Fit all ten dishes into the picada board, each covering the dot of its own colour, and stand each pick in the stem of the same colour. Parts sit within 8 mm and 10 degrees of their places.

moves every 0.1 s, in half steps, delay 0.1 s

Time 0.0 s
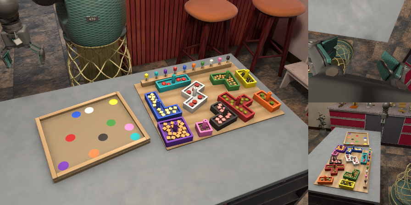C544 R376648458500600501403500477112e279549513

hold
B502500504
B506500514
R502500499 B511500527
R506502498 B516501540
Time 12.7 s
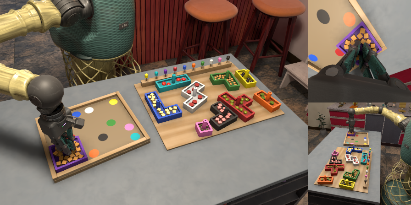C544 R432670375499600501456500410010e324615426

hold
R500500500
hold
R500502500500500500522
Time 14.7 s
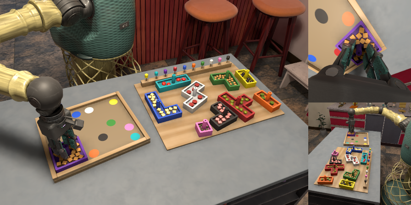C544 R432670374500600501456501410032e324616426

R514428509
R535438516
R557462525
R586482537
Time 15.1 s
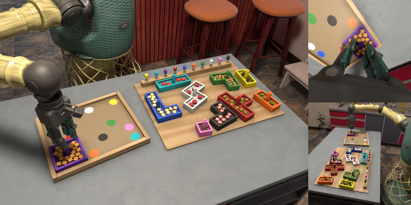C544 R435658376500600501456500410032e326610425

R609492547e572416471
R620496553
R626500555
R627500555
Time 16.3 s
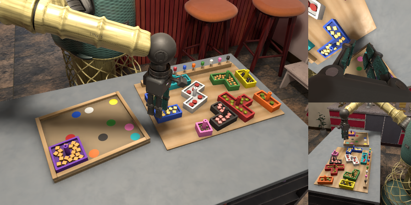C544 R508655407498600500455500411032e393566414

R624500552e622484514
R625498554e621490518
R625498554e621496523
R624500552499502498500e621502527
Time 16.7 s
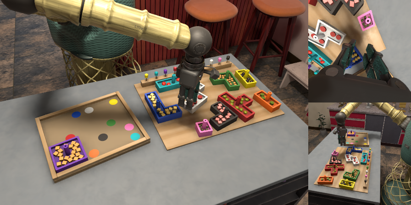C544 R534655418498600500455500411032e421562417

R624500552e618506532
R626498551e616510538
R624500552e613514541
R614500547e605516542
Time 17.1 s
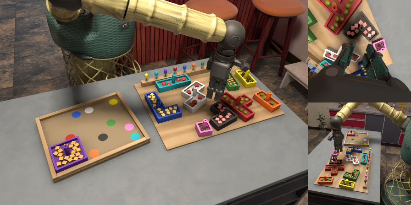C544 R561655429498600500454499411032e447564424

R600502540e589518540
R575518530
R549536519
R525540507
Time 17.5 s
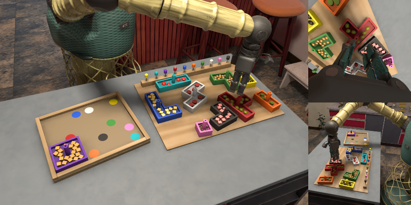C544 R582657438498600500454499411032e467568433

R509532501
R502518499
R500508500
hold
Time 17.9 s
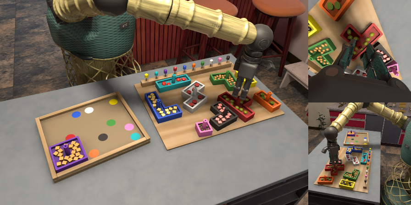C544 R585664439499600500454499411032e471571434

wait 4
R500500500
hold
hold
R502510499
R504522500502500499500e504518494
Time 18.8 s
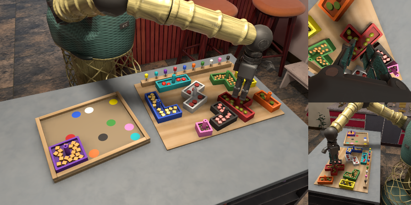C544 R585664439499600500454499411032e471571434

R504532500e505524491
R502534499e506520493
R501524502
R499512503
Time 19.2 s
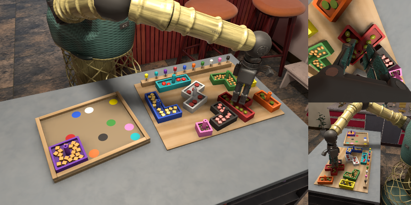C544 R586670439499600501454500411032e472575433

hold
hold
hold
hold
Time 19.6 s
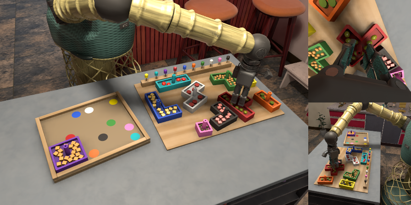C544 R586672439499600501454500411032e473576433

R500500500500500500474
hold
hold
hold
hold
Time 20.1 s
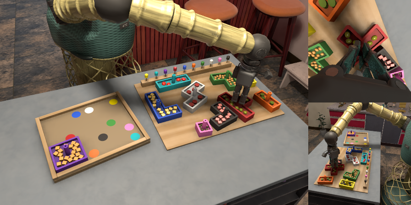C544 R586672439499600501454500411010e473576433

hold
R501498502
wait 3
R500486500
R498468501
R491438499500498500500
R479418496500496500500e468464496
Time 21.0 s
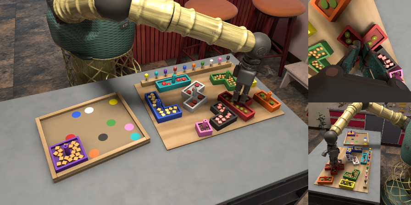C544 R586669439499600501454500411010e472574433

R452422489500492500500e444462484
R425442478500486500500e422464471
R398468472500478500500e400474460
R380488468500472500500e384484452
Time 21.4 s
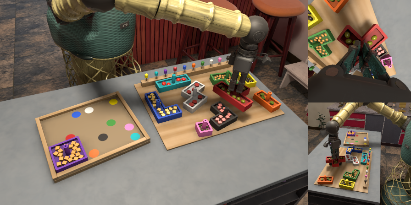C544 R576655437500600500460500408010e461566430

R370498466501466502500e377494450
R367498465501462502500e372500454
R367500465501460502500e370508459
R368500467501460502500e370514466
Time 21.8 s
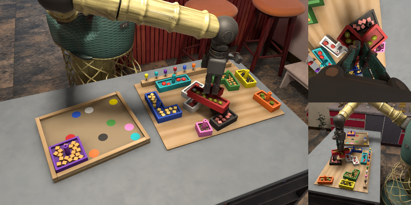C544 R550653430500600500483500401010e434564420

R368498467501460502500e366518472
R370498466501460502500e364524477
R367500465501458502500e361532482
R367500465499460503500e362536488
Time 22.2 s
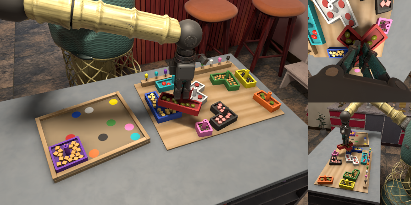C544 R522653422500600501513501401010e406568413

R367500465499460503500e360544496
R368498467501460502500e361550504
R369498468501460502500e362558510
R368498467501460502500e364566516
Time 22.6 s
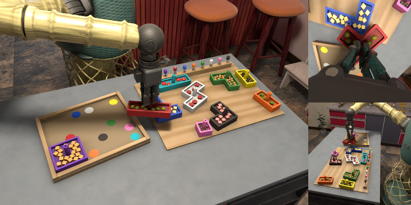C544 R494654415500600500542500409010e376577412

R368500467501460502500e365574524
R368500467501460502500e370584530
R368500467499462503500
R368498467499464503500
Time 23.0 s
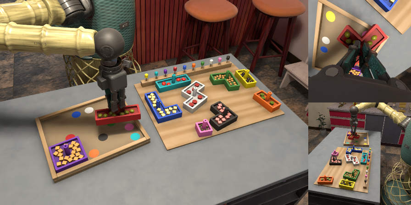C544 R466654407500600501566500425010e347593417

R368500467501470502500
R373504469501476502500
R393518476499486503500
R420528483499492503500
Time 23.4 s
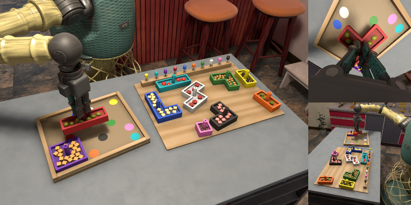C544 R438654400500600501582500442010e323616427

R455532490
R481528497
R496516501
R501506504
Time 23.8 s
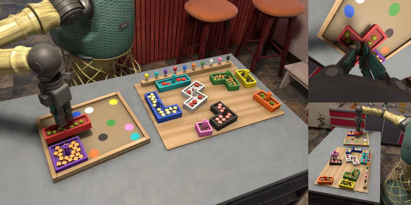C544 R427661397499600500584501445010e316629432

R504498505
hold
hold
hold
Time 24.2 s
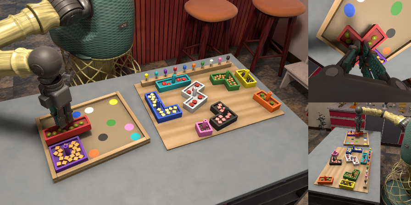C544 R427662397499600500584501445010e316629432

hold
hold
R497502497
hold
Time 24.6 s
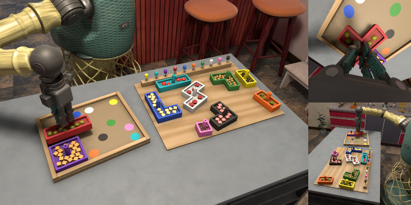C544 R427661398499600500584501445010e316629433

hold
hold
hold
hold
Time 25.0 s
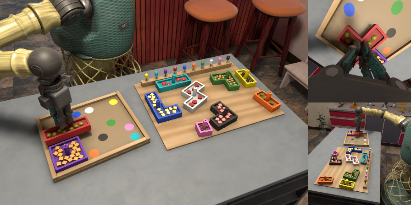C544 R426662397499600500584501445010e316630433

hold
hold
hold
hold
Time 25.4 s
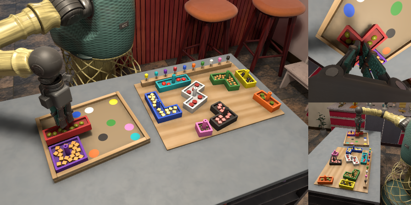C544 R427662397499600500584501445010e316629433

hold
hold
R499500503
R500500506502500499500
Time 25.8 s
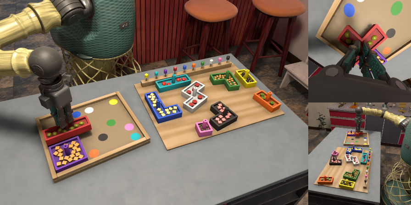C544 R426662397499600500584501445010e316630433

R503502507
R501504504
R501506502
R501508502
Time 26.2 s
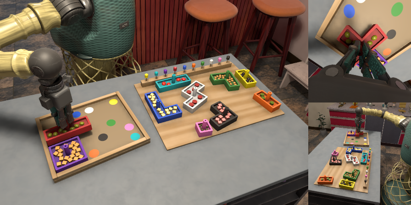C544 R427663397500600501584501445010e315630433

R500510500
R500508500
R501508502
R501508502
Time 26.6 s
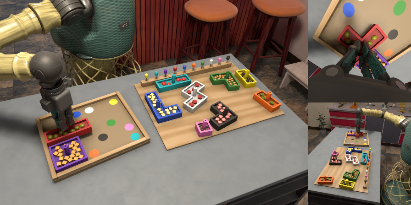C544 R426666397500600501584501445010e315631434

R501508502
R501506502
R501508502
R500508500
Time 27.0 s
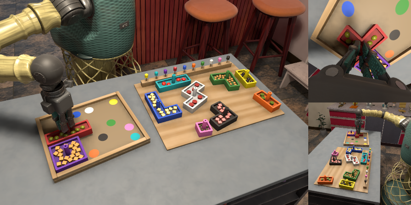C544 R426668397500600501584501445010e315632434

R500506500
R501502502
hold
hold
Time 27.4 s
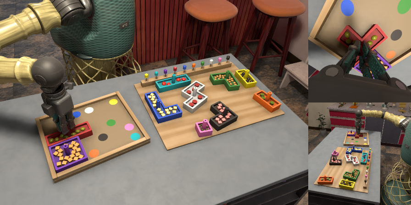C544 R426670397499600501584501445010e315632434

hold
R500502500500500500522
hold
hold
hold
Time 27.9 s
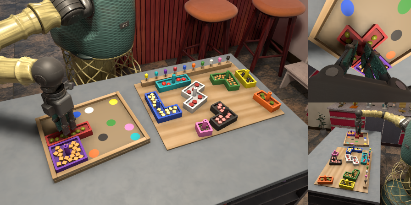C544 R426670397499600501584501445030e314632434

R503498501
hold
R501498502
hold
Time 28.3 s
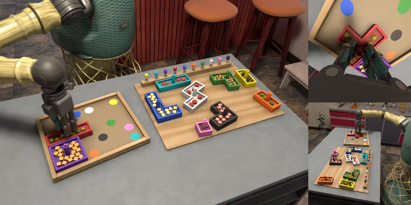C544 R427670397499600501584501445032e315632434

hold
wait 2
R503496503
hold
hold
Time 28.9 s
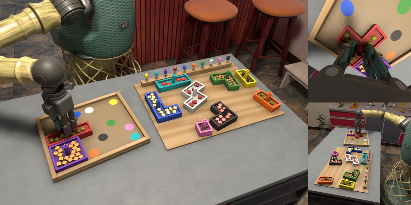C544 R427670397500600501584501445032e315632434

hold
R501486502
R503472501
R510454504
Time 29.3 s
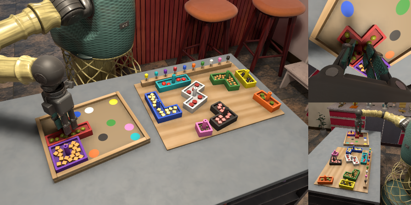C544 R427668397500600501584501445032e315632434

R522444511
R542448520
R563460529501498502500
R587472539500496500500
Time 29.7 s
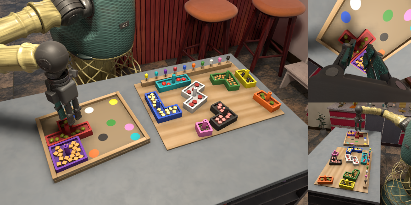C544 R433658400499600501584501445032e319625430

R605482546500494500500
R616492553500494500500
R621498555499494498500e601402457
R621500555499494498500e609412461
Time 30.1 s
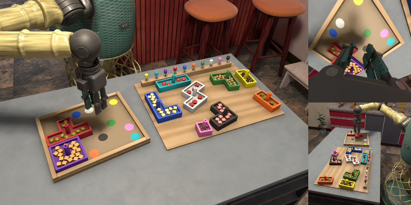C544 R455655410498600501586502448032e334603421

R621500555501494497500e616416467
R624500556501494497500e623422473
R624502556501494497500e629432478
R618506554499494498500e627444484
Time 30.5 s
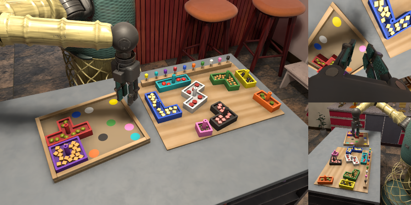C544 R481655422498600500588502452032e360584414

R611512551e622456488
R589524540501498497500
R566532530
R539534517
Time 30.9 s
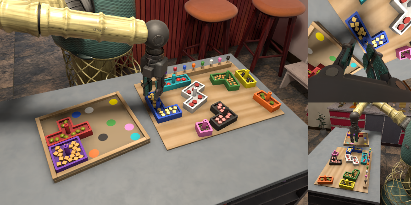C544 R502659431498600500589502454032e386574411

R520528507
R506518504
R501508502
hold
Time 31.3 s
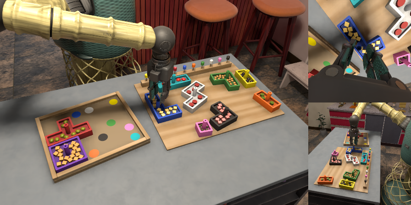C544 R506664433499600500589501454032e393574411

hold
hold
R500512500
R498524501500498500500e501516493
R498534501
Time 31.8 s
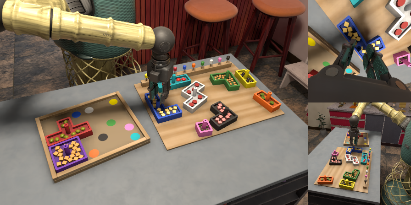C544 R506665433499600500589501454032e393574410

R497536499
R498526501
R500512500499500498500
R500504500
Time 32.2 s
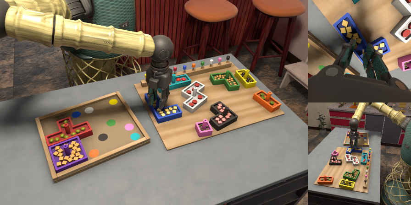C544 R505672433499600501589501455032e394577409

hold
hold
hold
R501498502500500500475
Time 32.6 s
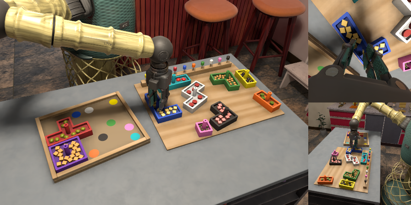C544 R505672432500600500589500455032e394578409

hold
hold
hold
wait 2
R500488500
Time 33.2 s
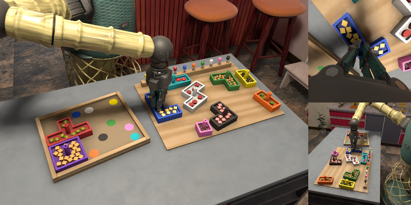C544 R505672433500600500589500455011e394577409

R500472500
R498442501500504500500e484482509
R494416500500508500500e475476512
R482412499500514500500e465474514
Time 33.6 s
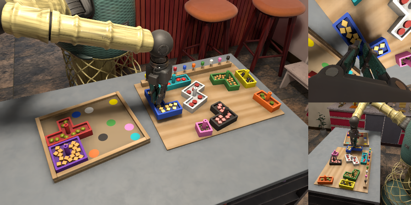C544 R505664432500600501588501453011e392575410

R468424496498522501500e454480514
R449454492498528501500
R428480488500534500500
R403494483500544500500
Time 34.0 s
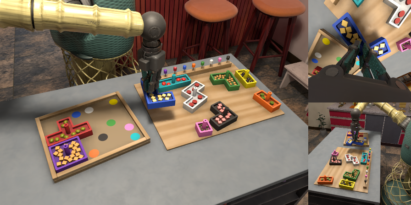C544 R496651431499600500579500439011e382572413

R384496480500552500500e375548516
R375496479500556500500e364566520
R373498478500558500500e369580527
R375498479501558502500e371590532
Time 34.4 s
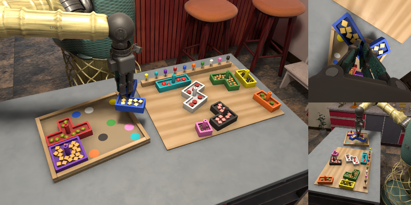C544 R472651426500600500550500414011e356582416

R378498480501558502500e379610536
R382498480501554502500
R384498480499552503500
R389498482499552503500
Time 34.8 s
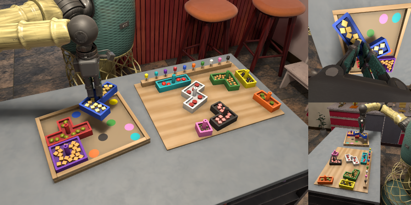C544 R446651422500600501511501401011e330605424

R389498482501552502500
R392500483501546502500e441620556
R401502484501534502500e448590558
R419514487499524503500e457564554
